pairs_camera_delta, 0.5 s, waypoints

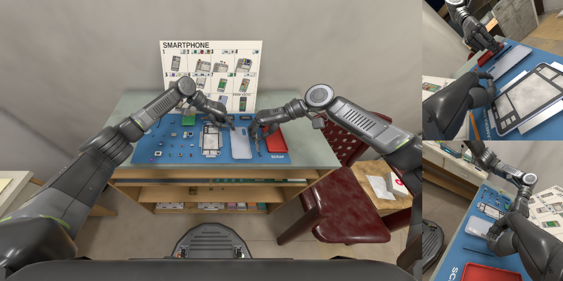R 173 -10 559, -22 68 70, -96 -27 -5, 3, tips 15 37 124, 23 55 125, 6 55 125, -10 43 56, -22 41 51. L 35 -58 649, 16 61 77, -98 3 18, 0, tips 32 -78 94, 29 -110 122, 5 -40 64, -10 -37 59, -22 -37 55. Base. Head 0 50. Camera 495, 0 -61 -79

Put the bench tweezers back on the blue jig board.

R: position x=+14 y=+11 z=+16 rotation rx=+4.1 ry=-1.9 rz=-9.0 grip=-3 thumb thumb_x=+3 thumb_y=+16 thumb_z=-6 index index_x=-2 index_y=-8 index_z=-3 middle middle_x=-1 middle_y=-7 middle_z=-3 ring ring_x=+0 ring_y=+0 ring_z=+0 little little_x=+0 little_y=+0 little_z=+0 | L: position x=-1 y=+4 z=+3 rotation rx=+0.2 ry=-0.7 rz=+0.6 thumb thumb_x=+1 thumb_y=+1 thumb_z=+0 index index_x=-1 index_y=+7 index_z=+2 middle middle_x=+0 middle_y=+0 middle_z=+0 ring ring_x=+0 ring_y=+0 ring_z=+0 little little_x=+0 little_y=+0 little_z=+0 | base forward=+0 left=+0 turn_left=+0.0 | head pan=-0.1 tilt=-0.1
